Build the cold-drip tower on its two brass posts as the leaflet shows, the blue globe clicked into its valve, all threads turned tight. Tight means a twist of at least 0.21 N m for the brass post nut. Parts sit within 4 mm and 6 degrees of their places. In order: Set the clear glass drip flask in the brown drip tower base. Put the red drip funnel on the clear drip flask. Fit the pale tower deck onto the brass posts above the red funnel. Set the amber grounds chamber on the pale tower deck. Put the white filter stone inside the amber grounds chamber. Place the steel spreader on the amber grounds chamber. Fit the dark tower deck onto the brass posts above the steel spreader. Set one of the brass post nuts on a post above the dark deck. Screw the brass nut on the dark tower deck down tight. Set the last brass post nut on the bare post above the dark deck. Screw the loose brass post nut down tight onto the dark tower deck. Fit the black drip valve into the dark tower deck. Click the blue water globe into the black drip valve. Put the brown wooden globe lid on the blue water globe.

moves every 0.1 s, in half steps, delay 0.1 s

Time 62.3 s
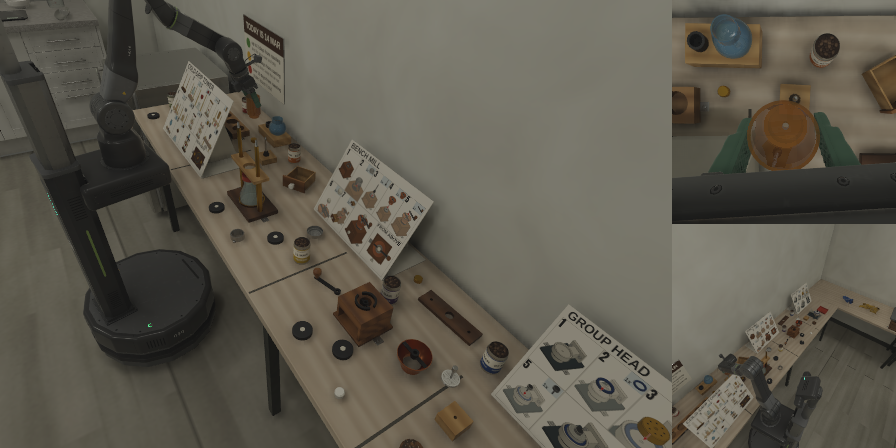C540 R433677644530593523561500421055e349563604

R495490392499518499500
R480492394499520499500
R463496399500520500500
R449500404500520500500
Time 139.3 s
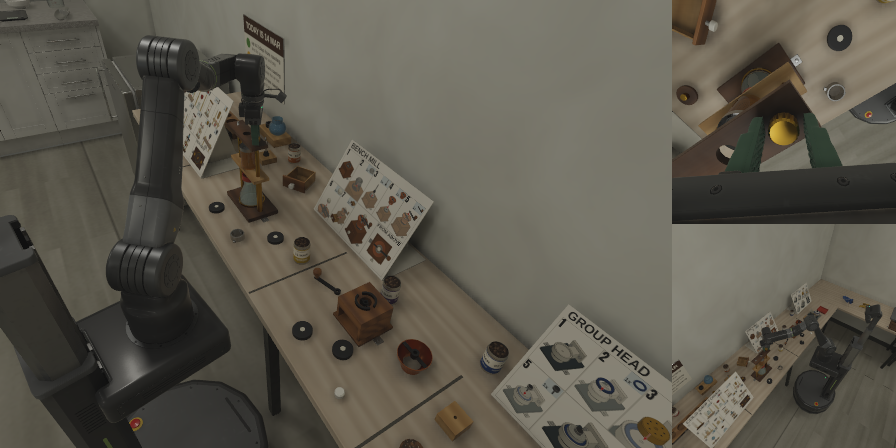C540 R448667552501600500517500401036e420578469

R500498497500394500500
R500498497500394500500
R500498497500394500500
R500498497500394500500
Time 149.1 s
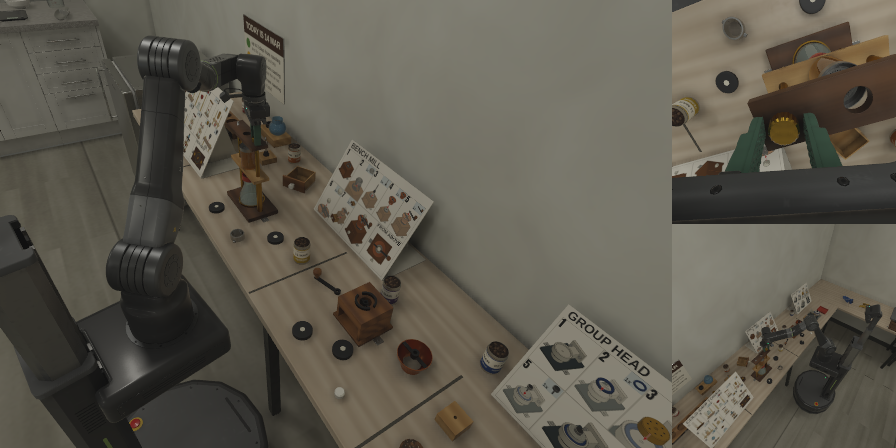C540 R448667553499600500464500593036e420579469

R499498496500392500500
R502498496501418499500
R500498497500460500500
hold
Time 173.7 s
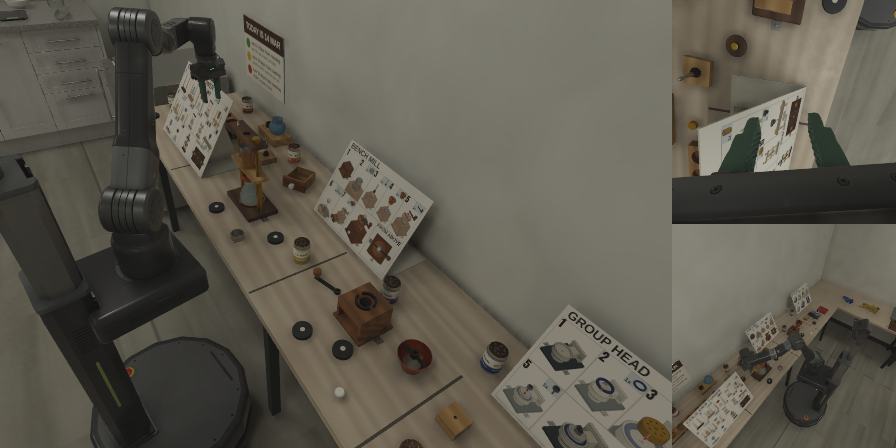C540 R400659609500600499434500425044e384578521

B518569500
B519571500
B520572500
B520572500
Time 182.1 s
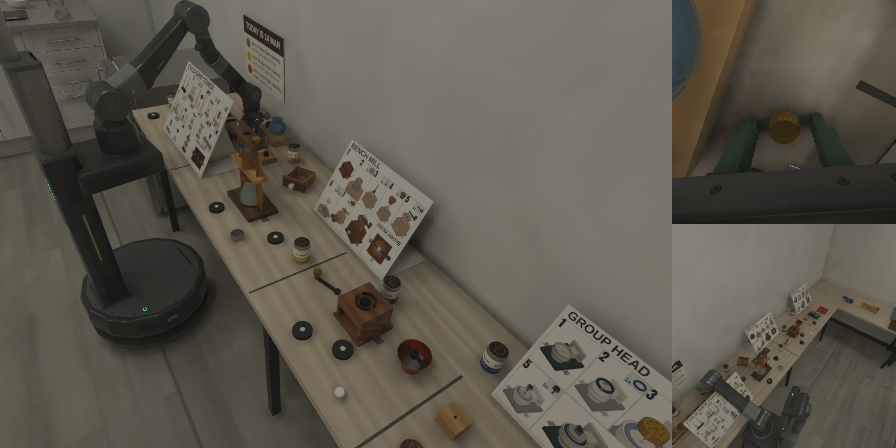C540 R421743686500600500455500410039e375606666

R499498499500500500472
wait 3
R499496499
R499482499
R499464499
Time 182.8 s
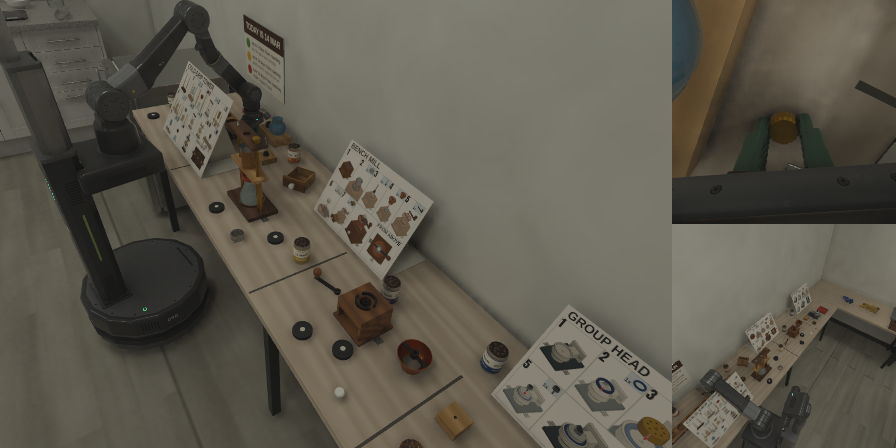C540 R421742686500600500455500410027e375606666

R502442496500498497500
R503424489502494496500
R510406478503490495500
R516400470505486490500
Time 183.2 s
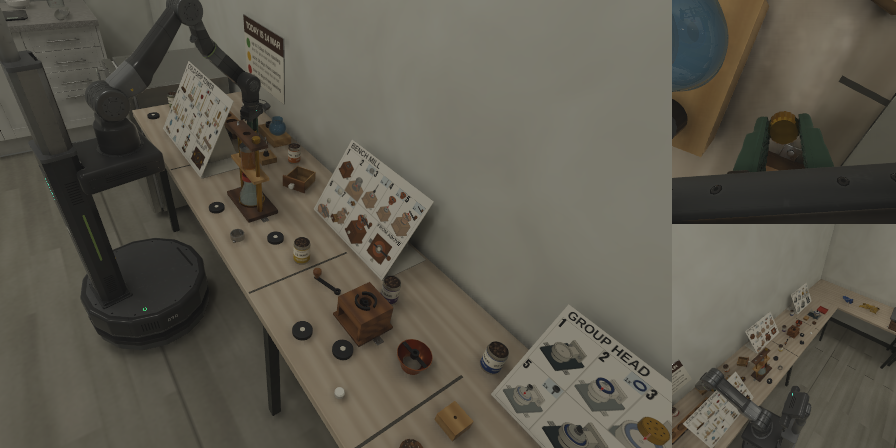C540 R422729685502600501458502409027e371598661

R519400459505482488500
R521402454506480486500
R521404449505480485500
R520408444502480485500
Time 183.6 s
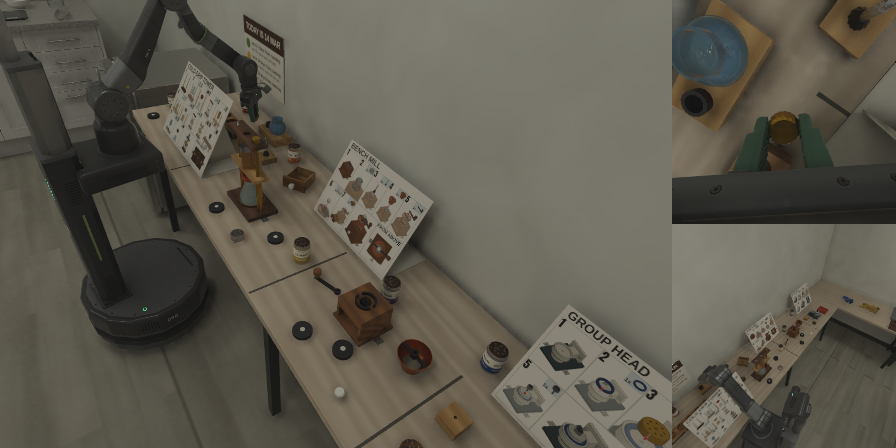C540 R427708676511599506471509405027e363584649

R516412437501480483500
R514418431501478483500
R508424423498478483500
R503430417495478486500
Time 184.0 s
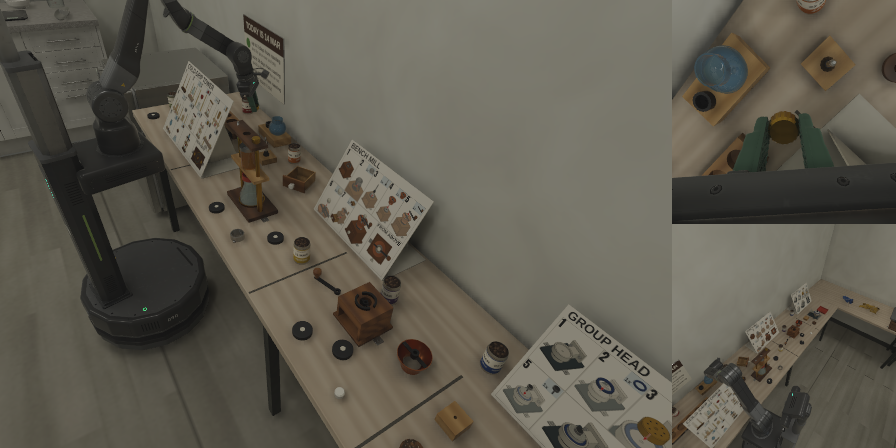C540 R430690662522597510488513402027e353572635

R496438409492478488500
R492446405491478490500
R488450403489478491500
R487450402486476494500
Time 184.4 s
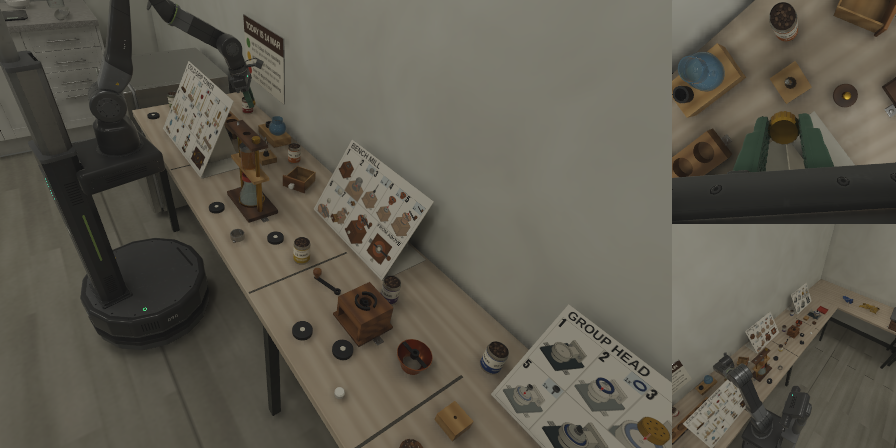C540 R430678645528596509504509400027e343565623

R481454401484476501500
R474458402485476508500
R466460402485476513500
R458460403486474518500
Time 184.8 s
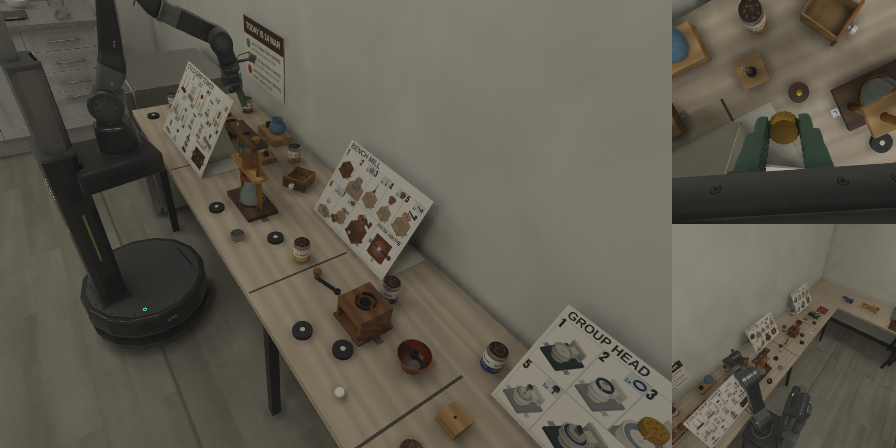C540 R425668622526597505524499403027e334561613

R451462407486474521500
R450464408489474521500
R447466408493472522500
R454468410496474522500
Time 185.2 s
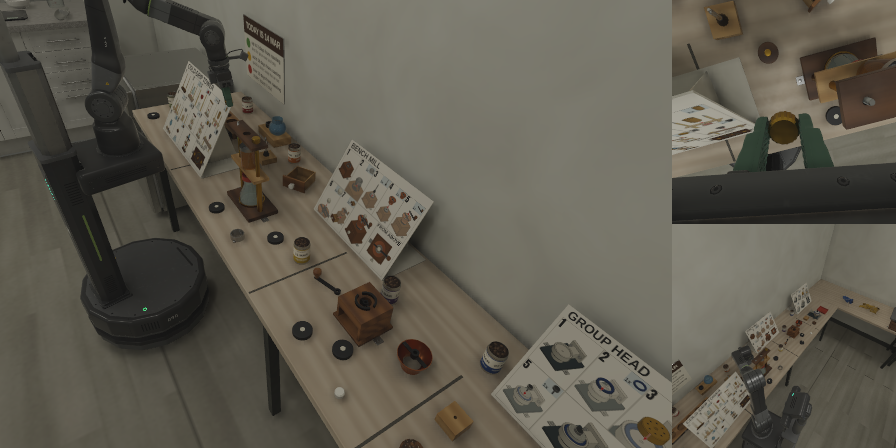C540 R415660601511599500543496410027e327559608

R493474426498480518500
R534484442498486513500
R564496461
R569502475
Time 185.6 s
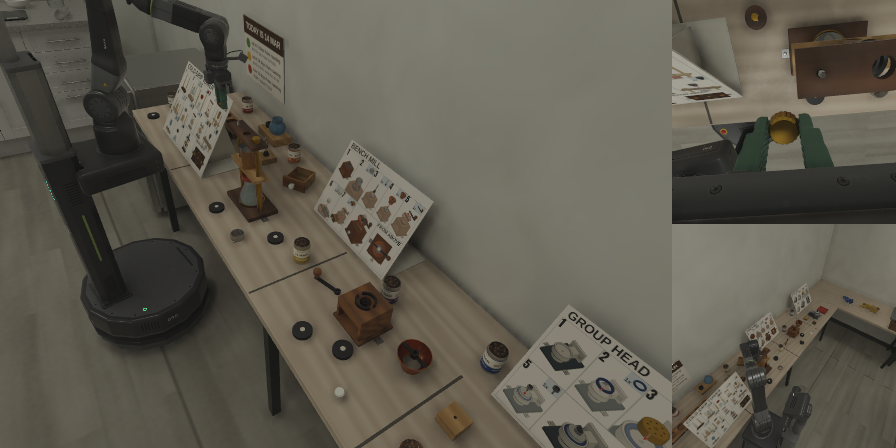C540 R416655586500600500555500417027e331560605

R556502487
R536502492
R516500497
hold
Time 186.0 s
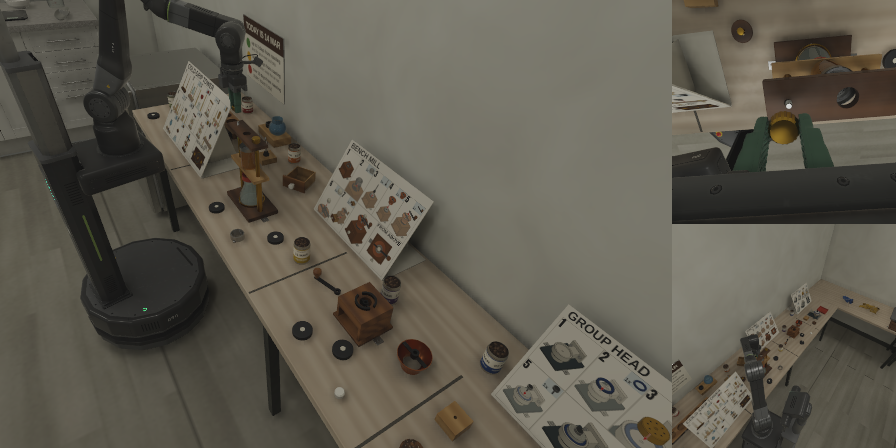C540 R427656583499600500555500417027e343563603

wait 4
R497498503
hold
hold
hold
R497512500
R497526497
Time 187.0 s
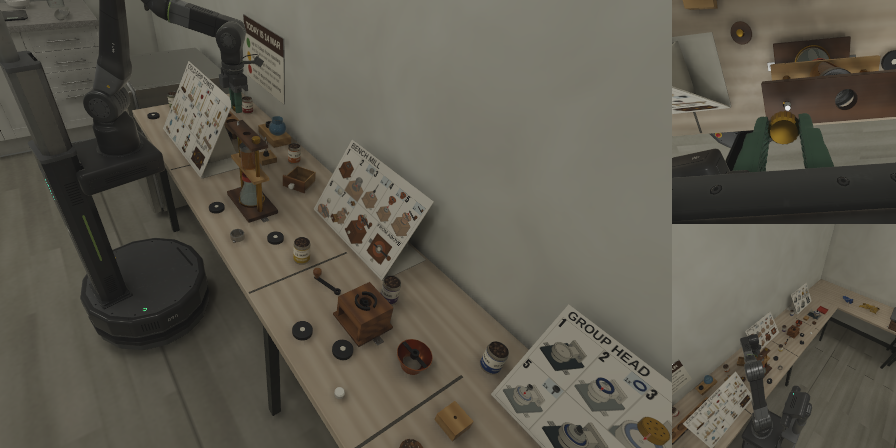C540 R427656583500600500555500417027e343563603

R497534497
R497534497
R497528497
R499522499
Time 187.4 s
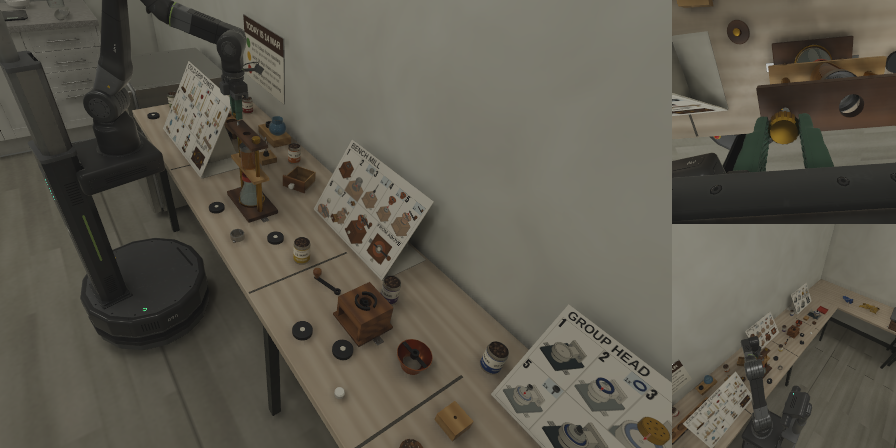C540 R427663583500600500555500417027e346564603

R499516501
R497514503
hold
hold
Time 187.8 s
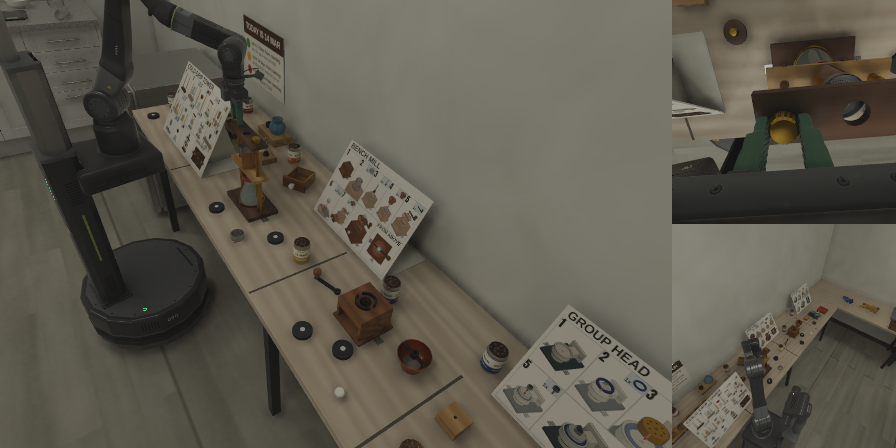C540 R428667582500600500555500417027e348565603

R496502501500544500500
R496502501500588500500
R496502501500606500500
R496502501500608500500
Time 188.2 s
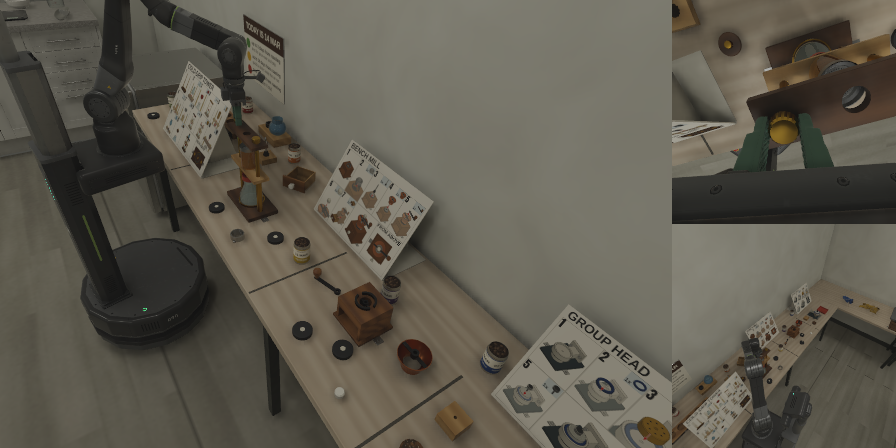C540 R428667582500600500527500404027e348565603

R496502501500610500500
R496502501500610500500
R496502501500610500500
R496502501500610500500
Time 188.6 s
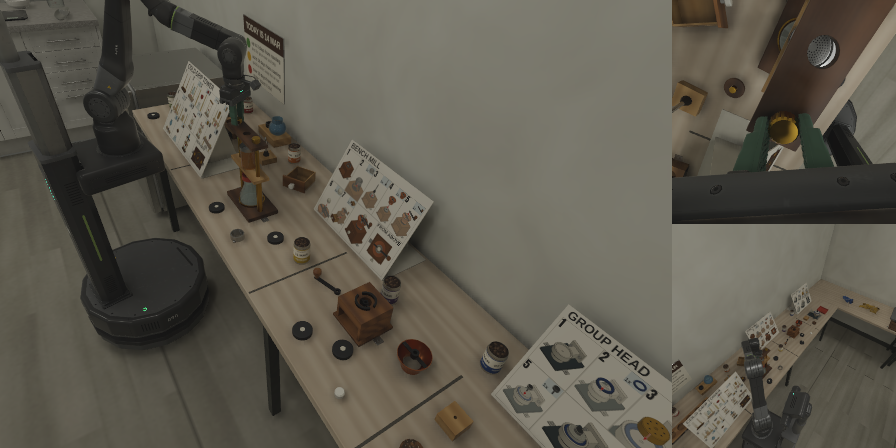C540 R428667583500600500451500413027e348565603

R496502501500610500500
R494502500500608500500
R494502500500608500500
R494502500499610501500
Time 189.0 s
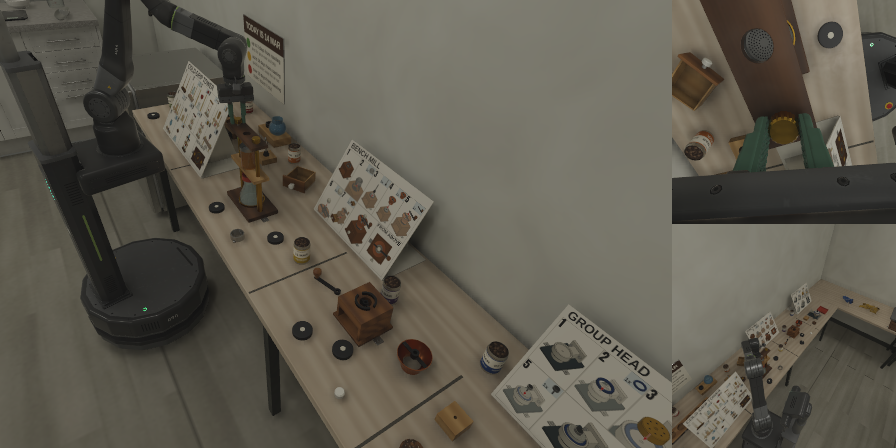C540 R428667583500600500406500465027e348565603

R494502500499610501500
R494502500500610500500
R493502498500610500500
R492502500499610501500
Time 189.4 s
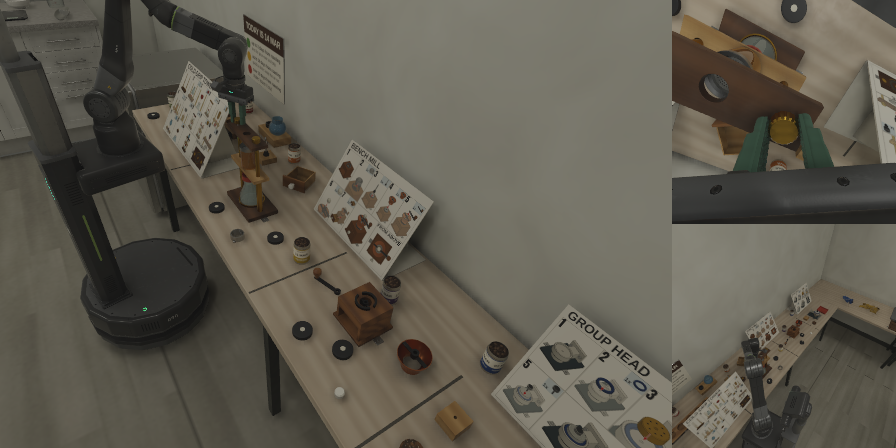C540 R428667583500600500414500551027e348565603

R492502500499610501500
R492500500501602501500
R492500500501564501500
R492500500499524501500
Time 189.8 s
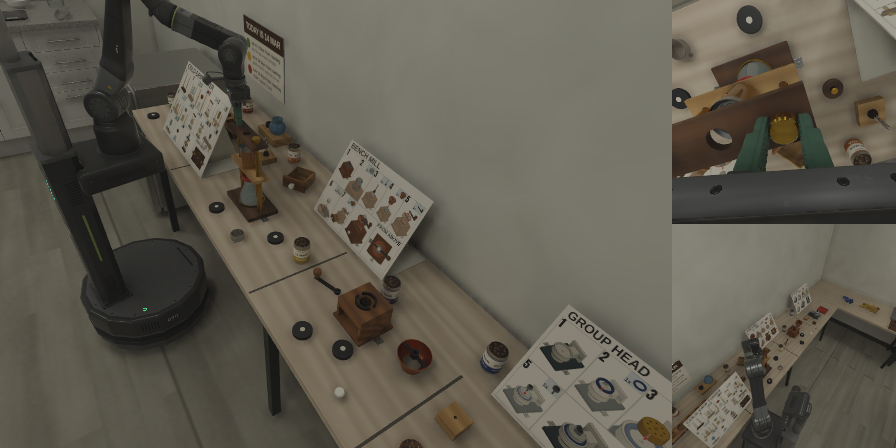C540 R428667583500600500467500594027e348565603

hold
R493500501501502501500
hold
hold
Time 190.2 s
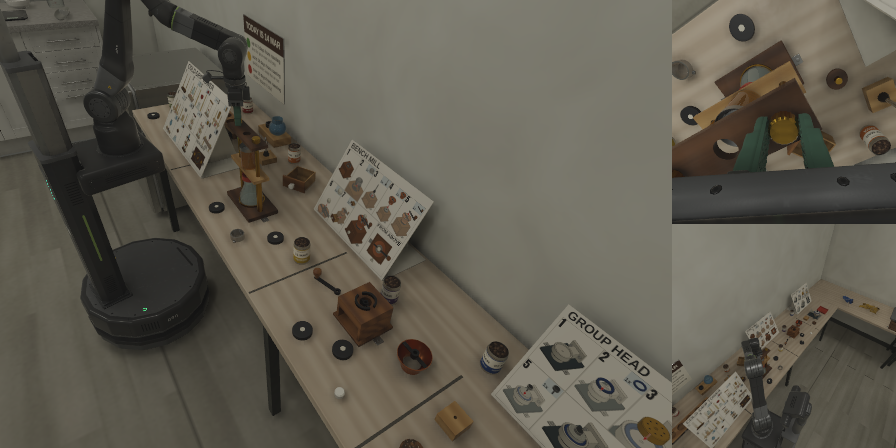C540 R428667583500600500485500599027e348565603

R493502501501500501510
R493502501500500503509
hold
hold
R494498500500494500500
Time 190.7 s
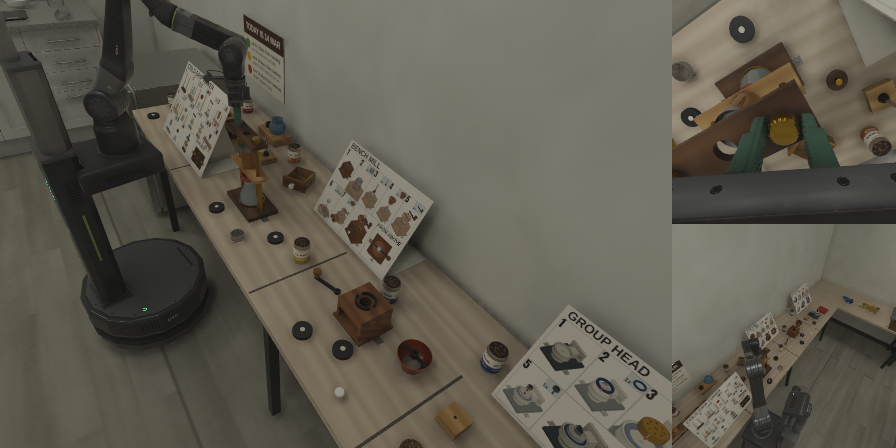C540 R428668583499600500485500599037e349565603

R497498500501456499500
R499498501501416499500
R499498501500398500500
R499498501500394500500
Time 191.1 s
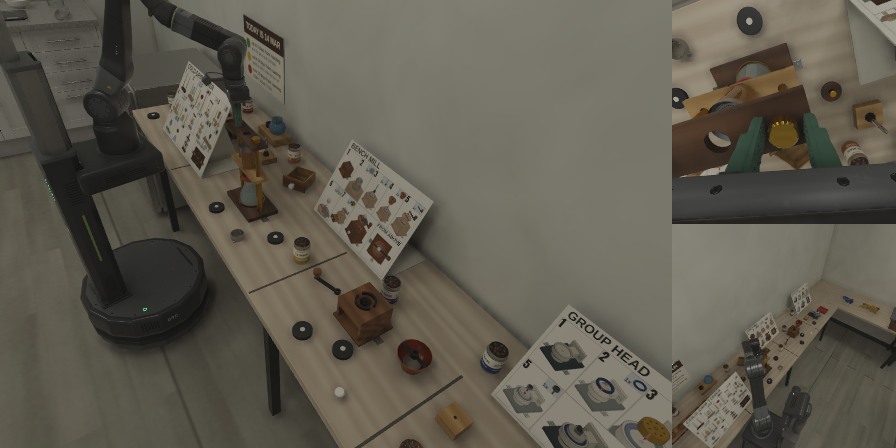C540 R427668582499600501464499593036e348565603

R499498501500394500500
R496498501500394500500
R496498501500394500500
R499498501501394499500
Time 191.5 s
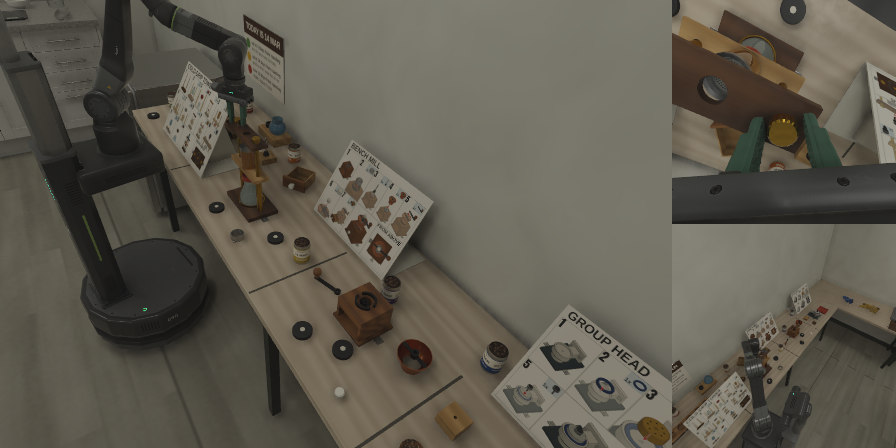C540 R427668582499600500405499533036e349565603

R499498501501394499500
R499498501500392500500
R499500501500392500500
R499500501500394500500
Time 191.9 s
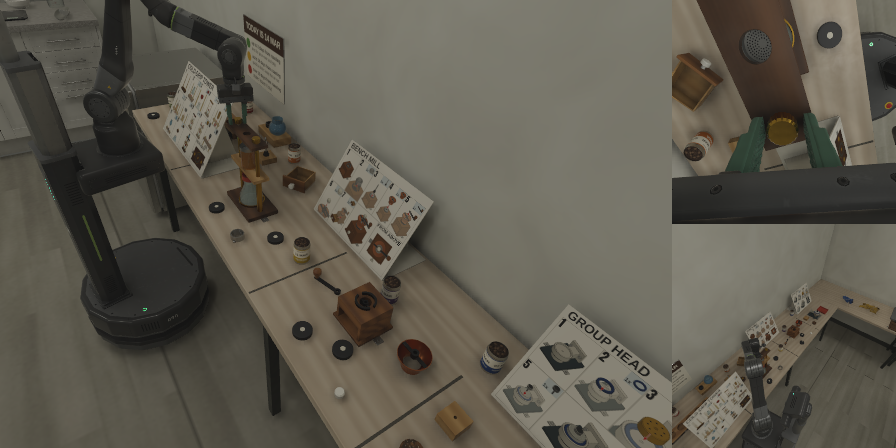C540 R428667582500600500406500465036e348565603

R497498500500394500500
R496498501500394500500
R497498503500394500500
R499498501500394500500
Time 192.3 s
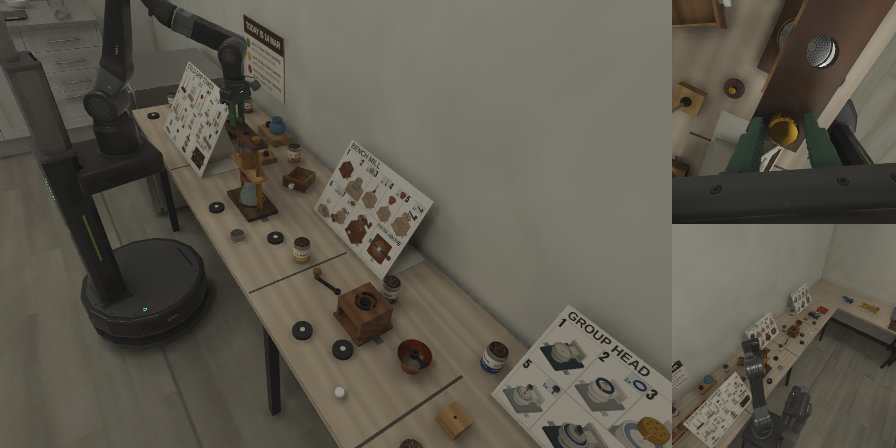C540 R428668582500600500468500405036e348565603

R499498501501394499500
R497500500501394499500
R496498501500394500500
R499498501500392500500
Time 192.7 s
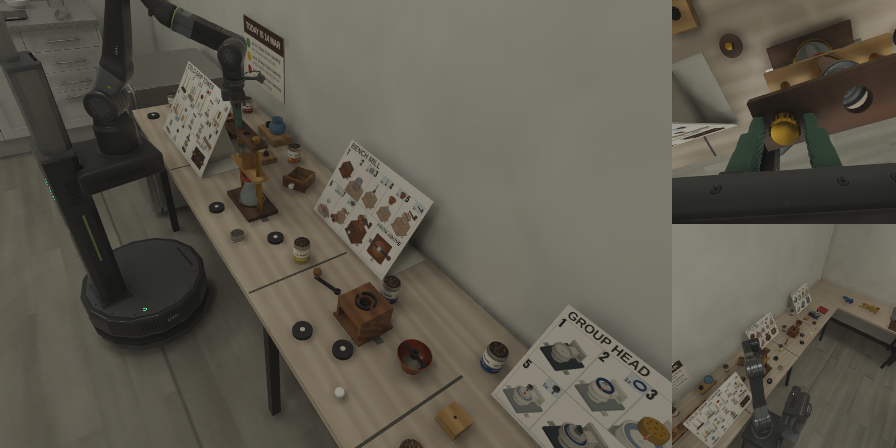C540 R428667583500600501535500406036e348565603

R499498501500392500500
R499500501500394500500
R497500503500394500500
R497498503501394499500
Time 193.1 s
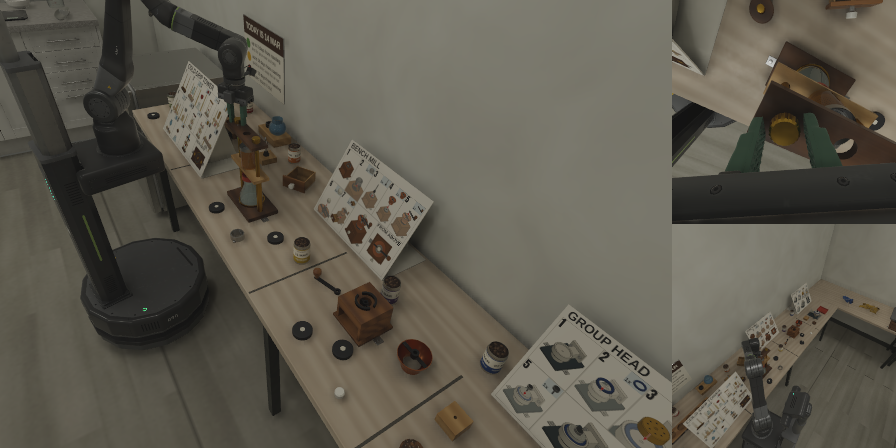C540 R428668583499600500595501468036e349565603

R496498501501394499500
R497498500499394499500
R497498500499394499500
R499498501500394500500
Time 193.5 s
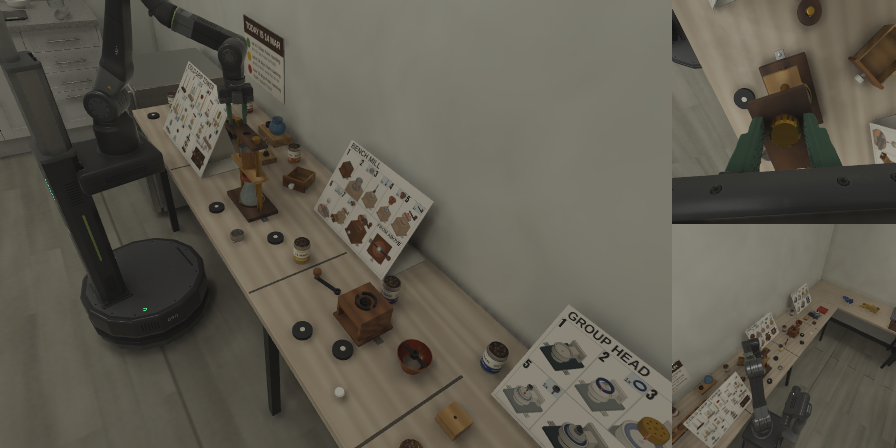C540 R428668583500600500590500544036e349565603

R499498501500394500500
R499500501501400499500
R496500501501436499500
R496498501500476500500
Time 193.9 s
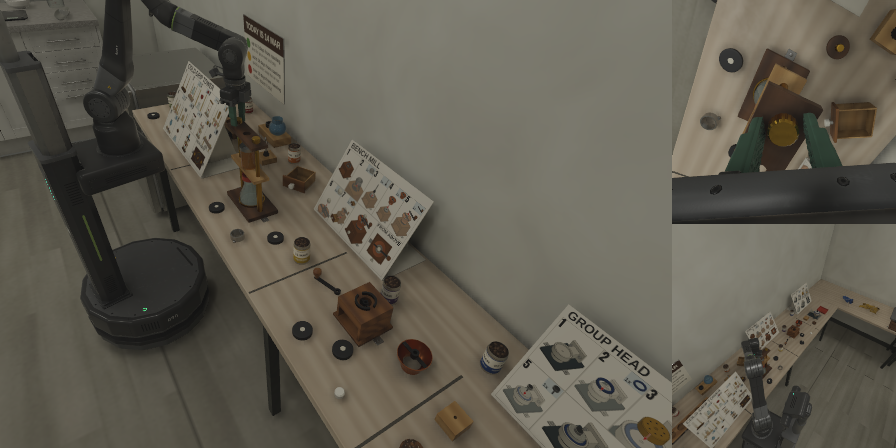C540 R428668583500600500534500594036e349565603

hold
R499498501500500500464
hold
hold
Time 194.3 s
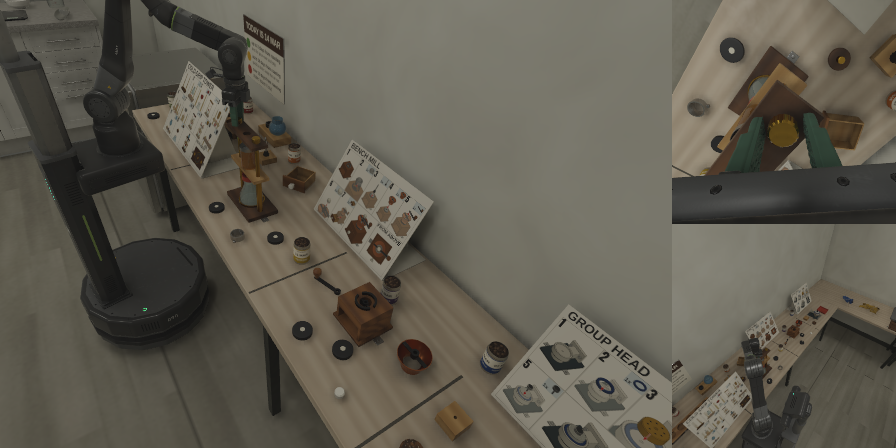C540 R428667583499600500524500597036e349565603

hold
hold
hold
R497498503500508500500
R497498503500544500500
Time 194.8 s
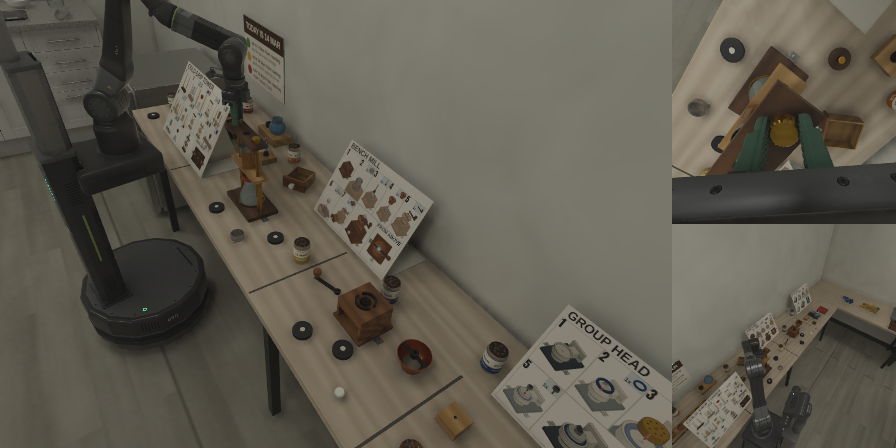C540 R428668583499600500524500597027e349565603

R497498503500584500500
R499498501500604500500
R499498501500608500500
R499498501500608500500
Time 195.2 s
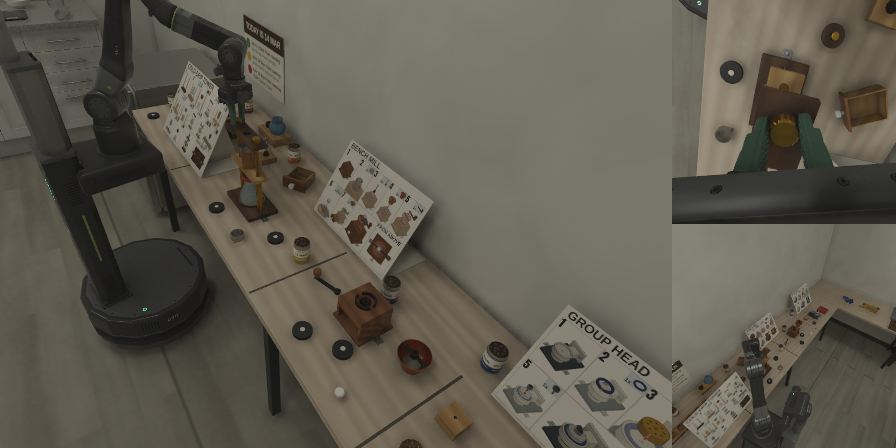C540 R428668583500600501568500573027e348565603

R499498501500606500500
R497498503499606501500
R496498501499606501500
R496498501500606500500
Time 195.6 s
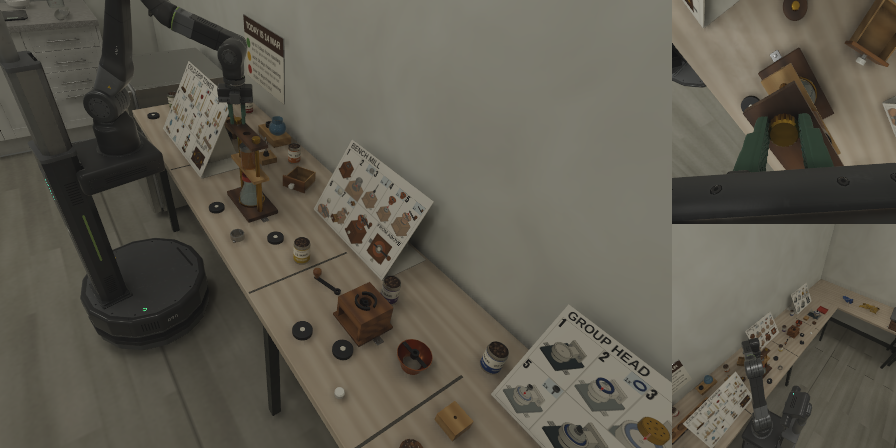C540 R428668583500600500600500503027e348565603

R496498501500606500500
R496498501500608500500
R496498501500608500500
R496498501500606500500
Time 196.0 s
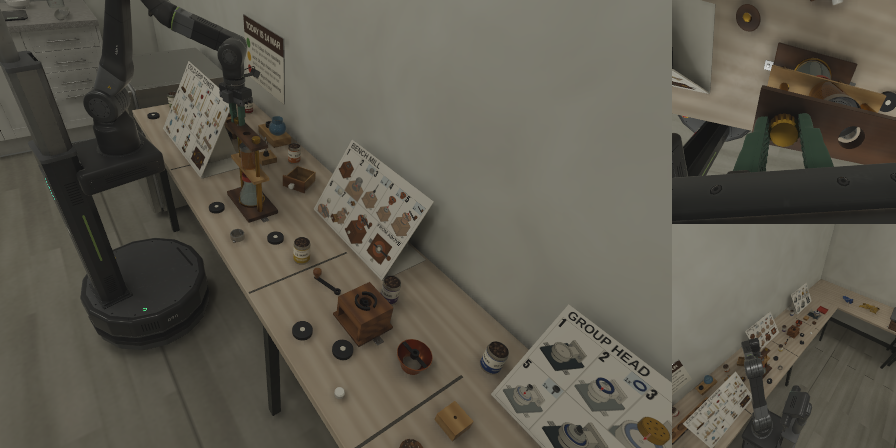C540 R428668583501600500573500432027e348565603

R496498501500606500500
R494498503501608501500
R494498503501608501500
R494498503500606500500
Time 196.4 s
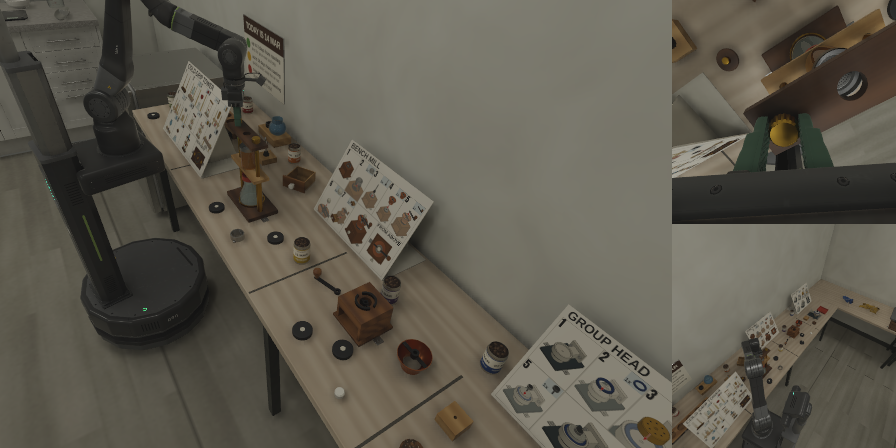C540 R428668582500600500503500400027e348565603

R494498503500606500500
R494498503501606501500
R496498504501606501500
R496498504500608500500
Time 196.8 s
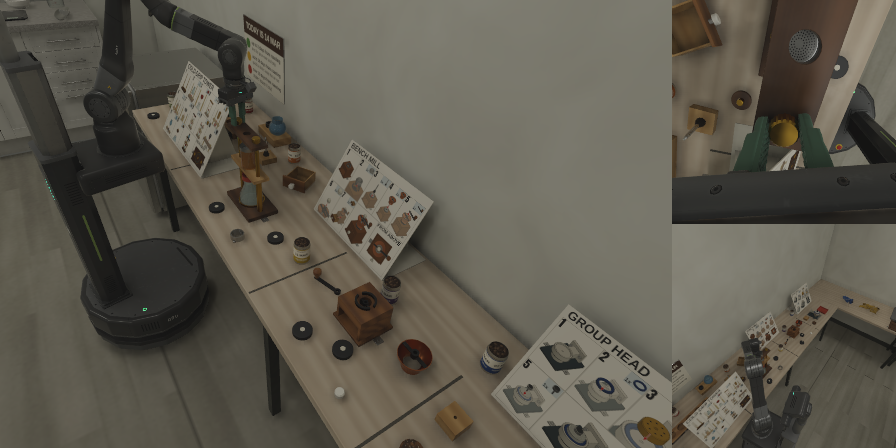C540 R428668582500600500432500427027e348565603

R496498504500608500500
R496498504501606501500
R496498504500606500500
R496498504500606500500
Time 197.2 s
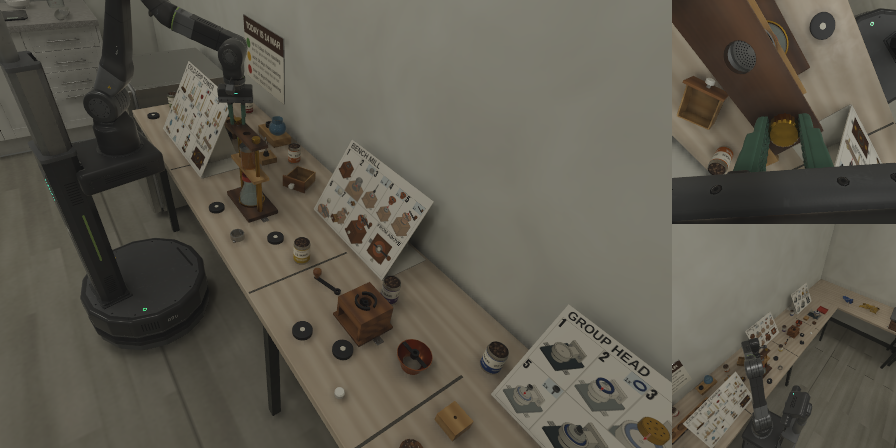C540 R428668582500600500400500497027e349565603

R496498504501606501500
R496498504500608500500
R498498504500608500500
R498498504500606500500
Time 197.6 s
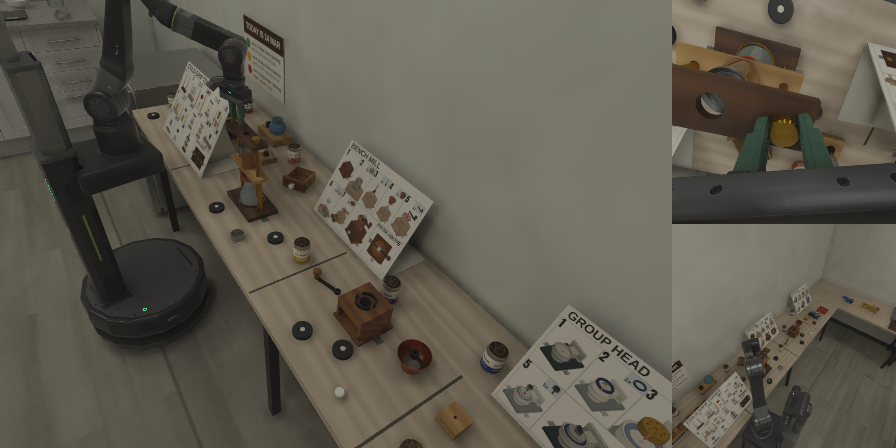C540 R428668582500600499427500569027e349565603

R498498504500598500500
R498498504500564500500
hold
hold
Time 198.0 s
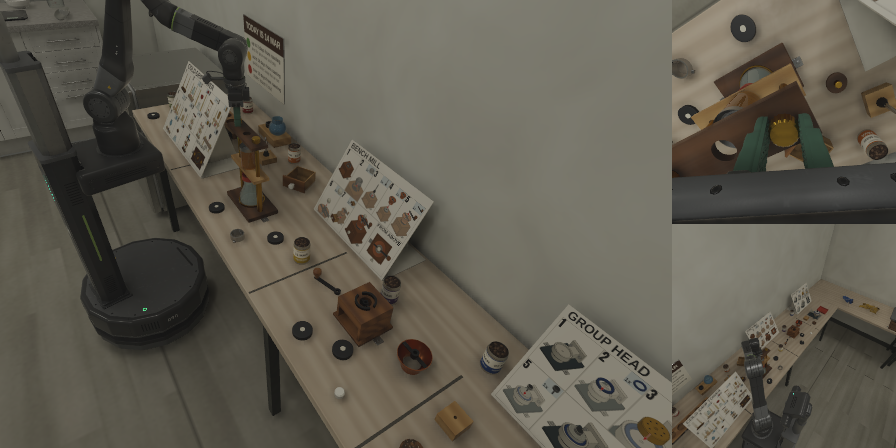C540 R428668582499600500485500599027e349565603

hold
R497498503500500500510
R497498503500500500509
hold
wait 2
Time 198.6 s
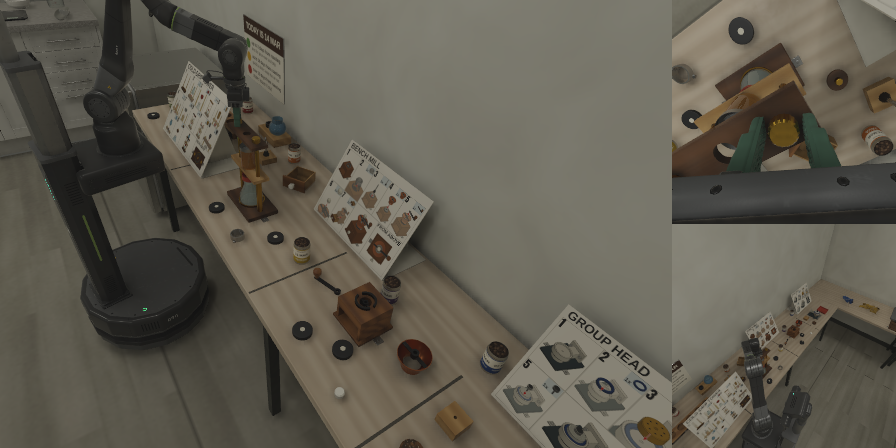C540 R428668583499600500487500599037e349565603

hold
R499500501500476500500
R499500501501434499500
R499498501501404499500
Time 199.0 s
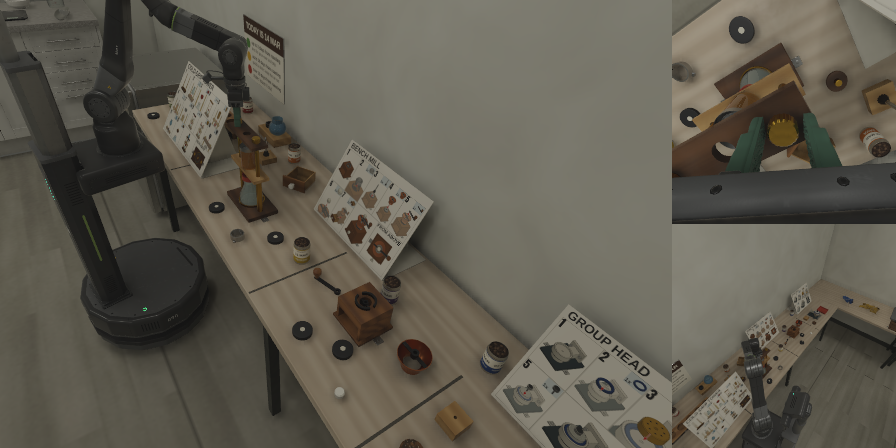C540 R428668583499600500480500598036e349565603

R497498500500394500500
R497498500500394500500
R497498503500394500500
R497498503500392500500
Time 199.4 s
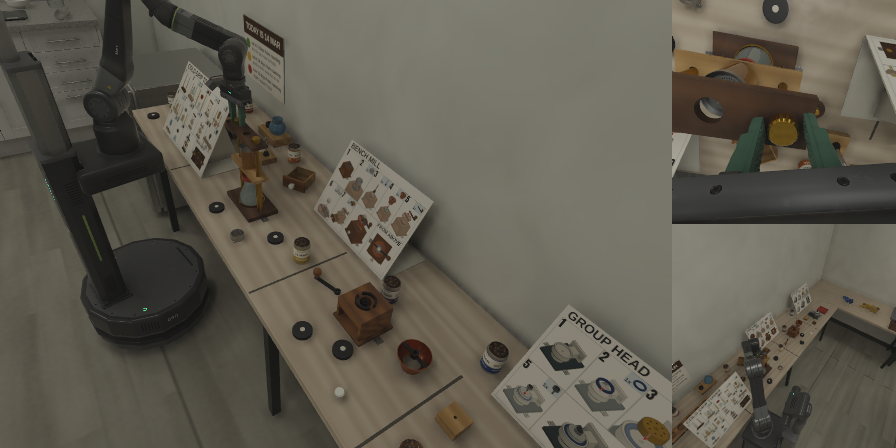C540 R428668583499600500419499559036e349566603

R496498501500392500500
R497500500500394500500
R497498500500394500500
R499498501500394500500
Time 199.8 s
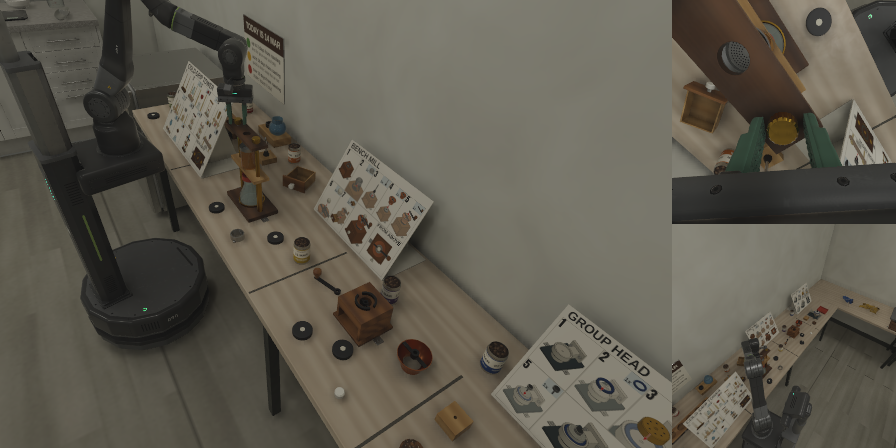C540 R428668583499600500400499494036e349565603

R499498501501394499500
R499500501501392499500
R497498500500392500500
R499498501500394500500
